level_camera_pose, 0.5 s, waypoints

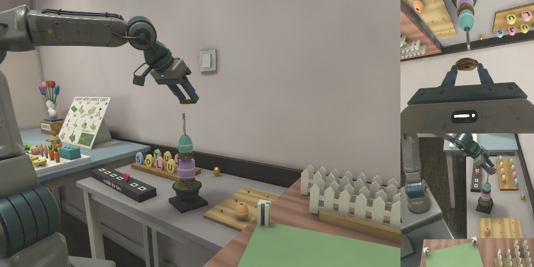R -38 40 775, 47 76 46, -69 0 72, 49. Base. Camera 381, -1 19 98, 100 4 0
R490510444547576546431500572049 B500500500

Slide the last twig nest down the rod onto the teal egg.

R487514443546576546430499572043
